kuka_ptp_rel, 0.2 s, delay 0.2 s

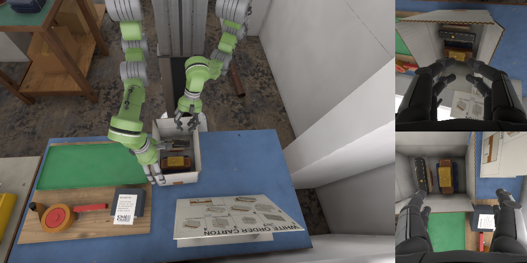R joints -4 4 76 34 68 -141 63, 570 -111 1032, 5 22 -97, 100 0 5, 126, tips 18 -74 146, 18 74 147, -18 74 147, -18 -74 146. L joints -31 -36 75 90 51 -136 -6, 414 -2 1033, 32 -18 -93, 0 98 -19, 21, tips 19 19 147, 18 -18 146, -18 -18 146, -18 18 146. Torso joints 764. Base. Camera 806 -17 1713, -47 8 -88, 8 100 5

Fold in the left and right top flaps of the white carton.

R: PTP_REL {A1 -2.25, A2 12.84, A3 -12.56, A4 -2.88, A5 -9.93, A6 7.82, A7 -4.60}
L: PTP_REL {A1 -2.09, A2 -5.35, A3 -1.65, A4 5.66, A5 2.71, A6 5.57, A7 1.23}
L: GRIP(21.0)
